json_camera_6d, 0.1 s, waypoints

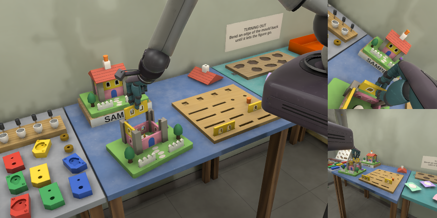R -98 -17 1052, -2 84 54, -51 -47 71, 4, tips 15 36 125, 24 53 126, 6 56 126, -10 41 59, -21 40 54. Base. Camera 671, -4 -85 -52
{"arm": {"position": [-0.098, -0.017, 1.052], "rotation": [-0.858, 0.261, -0.443, -0.513, -0.475, 0.715], "gripper": 0.004, "thumb": [0.015, 0.036, 0.125], "index": [0.024, 0.053, 0.126], "middle": [0.006, 0.056, 0.126], "ring": [-0.010, 0.041, 0.059], "little": [-0.021, 0.040, 0.054]}, "base": [0.000, 0.000, 0.000]}

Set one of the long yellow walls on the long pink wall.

{"arm": {"position": [-0.098, -0.015, 1.053], "rotation": [-0.858, 0.261, -0.442, -0.513, -0.475, 0.715], "gripper": 0.000, "thumb": [0.016, 0.044, 0.123], "index": [0.023, 0.049, 0.125], "middle": [0.006, 0.053, 0.124], "ring": [-0.010, 0.041, 0.059], "little": [-0.021, 0.040, 0.054]}, "base": [0.000, 0.001, 0.000]}
